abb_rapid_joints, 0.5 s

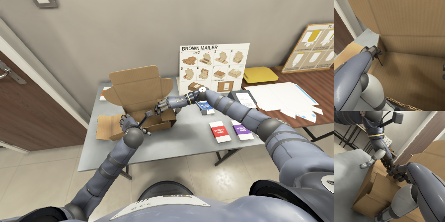R joints 46 35 -62 77 129 -59 -89, 497 -38 78, -6 56 -83, -9 82 56, 93, tips 15 -8 124, 21 99 125, 4 99 125, -12 99 122, -27 98 105. L joints 4 15 -39 119 -25 -87 91, 471 104 42, 34 -27 -90, -70 -71 -5, 96, tips 15 37 105, 20 -130 107, 3 -130 109, -12 -131 104, -31 -125 83. Torso joints 727. Base. Head -6 54. Camera 123 -8 628, 59 -6 -81, -11 -99 0
T_ROB_R: MoveAbsJ [45.5,34.5,-62.1,77.1,128.8,-59.3,-88.7], vmax, fine, tool0;
T_ROB_R: g_MoveTo 92.6;
T_ROB_R: Set_thumb [14.9,-8.5,123.7];
T_ROB_R: Set_index [21.0,99.0,125.3];
T_ROB_R: Set_middle [4.2,99.3,124.9];
T_ROB_R: Set_ring [-12.3,99.3,121.8];
T_ROB_R: Set_little [-27.4,98.4,105.4];
T_ROB_L: MoveAbsJ [4.4,14.6,-39.0,118.7,-24.8,-86.9,91.2], vmax, fine, tool0;
T_ROB_L: g_MoveTo 96.0;
T_ROB_L: Set_thumb [14.7,37.2,104.7];
T_ROB_L: Set_index [20.5,-130.0,106.6];
T_ROB_L: Set_middle [3.2,-129.8,108.5];
T_ROB_L: Set_ring [-12.4,-130.7,104.2];
T_ROB_L: Set_little [-30.7,-125.1,83.3];
Set_torso [726.5];
Set_base [0.0,0.0,0.0];
Set_head [-6.1,53.9];

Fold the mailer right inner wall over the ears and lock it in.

T_ROB_R: MoveAbsJ [51.2,35.0,-69.0,81.5,122.1,-54.5,-79.7], vmax, fine, tool0;
T_ROB_R: g_MoveTo 87.7;
T_ROB_R: Set_thumb [14.4,-3.0,125.1];
T_ROB_R: Set_index [21.0,98.8,125.3];
T_ROB_R: Set_middle [4.3,99.5,124.9];
T_ROB_R: Set_ring [-12.2,99.2,121.8];
T_ROB_R: Set_little [-27.7,99.9,104.6];
T_ROB_L: MoveAbsJ [4.2,14.7,-38.8,118.8,-24.7,-86.3,91.6], vmax, fine, tool0;
T_ROB_L: Set_thumb [15.3,37.3,103.7];
T_ROB_L: Set_index [0.6,-138.1,94.6];
T_ROB_L: Set_middle [22.3,-110.8,114.3];
T_ROB_L: Set_ring [-12.7,-131.3,103.9];
T_ROB_L: Set_little [-30.4,-125.2,83.3];
Set_base [-0.1,0.0,0.0];
Set_head [-5.9,53.9];
